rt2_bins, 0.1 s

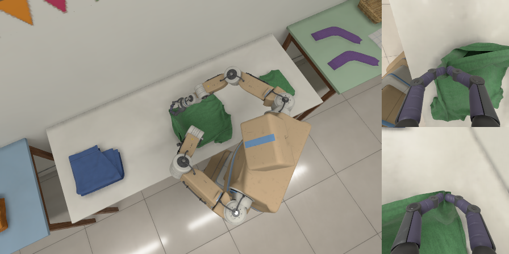R 607 -120 126, 58 32 -75, 58 -81 10, 0, tips 0 -10 144, 0 6 144. L 399 28 126, 21 -3 -98, 77 -61 18, 0, tips 0 9 144, 0 -6 143. Base. Camera 177 329 1512, 18 -28 -94, -88 -48 -2

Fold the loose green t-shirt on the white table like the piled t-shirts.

0 129 129 117 129 129 128 255 128 128 128 128 128 128 129 129 117 130 129 130 255 128 128 128 128 128 128 128 128 128
